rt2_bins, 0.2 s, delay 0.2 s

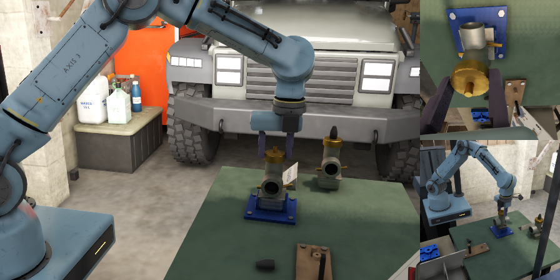R 562 277 990, 0 0 -100, 99 17 0, 44. Camera 583 -531 1300, -21 92 -34, 97 23 0

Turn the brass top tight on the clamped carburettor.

0 124 122 128 128 126 45 132
